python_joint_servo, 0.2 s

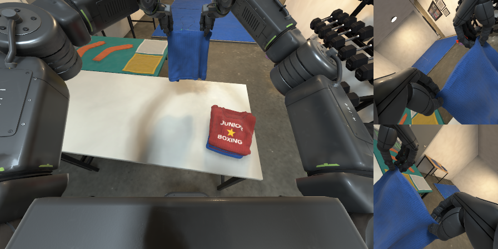R joints 93 14 -68 49 66 -61 14, 746 -78 387, 19 7 -98, 92 34 21, 5, tips 13 33 103, 18 51 105, 4 50 105, -11 45 102, -23 47 92. L joints 108 15 -105 49 97 -46 17, 747 74 388, 20 -7 -98, -92 34 -21, 2, tips 14 -35 102, 17 -50 105, 3 -50 104, -11 -46 102, -23 -48 92. Torso joints 765. Base. Head 0 57. Camera 127 -2 622, 54 0 -84, 0 -100 0
right.servo_j([1.630, 0.248, -1.186, 0.849, 1.149, -1.070, 0.239])
right.gripper.move(0.005)
right.move_thumb(0.013, 0.033, 0.103)
right.move_index(0.018, 0.051, 0.105)
right.move_middle(0.004, 0.050, 0.105)
right.move_ring(-0.011, 0.045, 0.102)
right.move_little(-0.023, 0.047, 0.092)
left.servo_j([1.884, 0.264, -1.824, 0.849, 1.688, -0.809, 0.290])
left.gripper.move(0.002)
left.move_thumb(0.014, -0.035, 0.102)
left.move_index(0.017, -0.050, 0.105)
left.move_middle(0.003, -0.050, 0.104)
left.move_ring(-0.011, -0.046, 0.102)
left.move_little(-0.023, -0.048, 0.092)
torso.move(0.765)
base.move(0.000, 0.000, 0.000)
head.move(-0.002, 0.990)

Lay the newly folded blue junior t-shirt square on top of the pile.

right.servo_j([1.631, 0.242, -1.187, 0.840, 1.148, -1.070, 0.237])
right.gripper.move(0.000)
right.move_thumb(0.014, 0.040, 0.101)
right.move_index(0.017, 0.045, 0.103)
right.move_middle(0.004, 0.047, 0.104)
left.servo_j([1.881, 0.264, -1.822, 0.844, 1.690, -0.808, 0.284])
left.gripper.move(0.000)
left.move_thumb(0.013, -0.039, 0.101)
left.move_index(0.017, -0.045, 0.103)
left.move_middle(0.003, -0.049, 0.104)
left.move_little(-0.023, -0.049, 0.092)
base.move(-0.040, -0.021, -0.107)
